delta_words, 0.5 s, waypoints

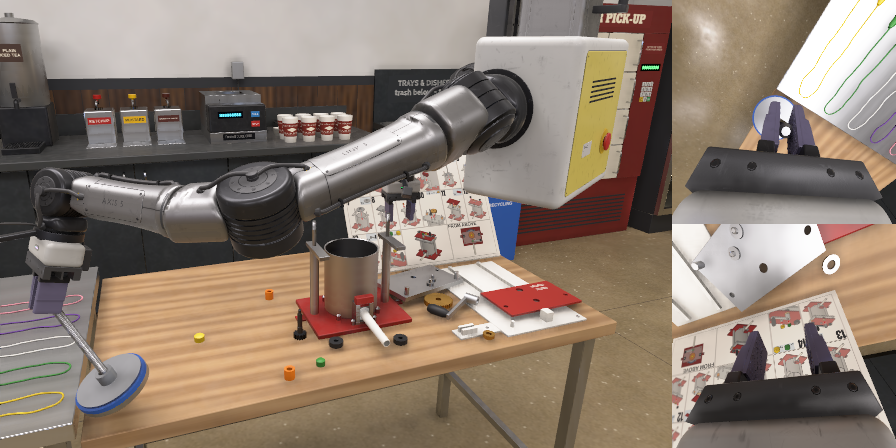R 180 442 1358, 0 100 0, -98 0 -21, 48. L -443 377 707, -21 94 -26, -68 4 73, 13. Base. Camera 631, 0 33 95, 100 -1 0

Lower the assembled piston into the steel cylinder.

R away 1 tipaway 0 L right 66 up 67 away 105 tipaway 2 cw 16 tipright 6 close 13 B500500500
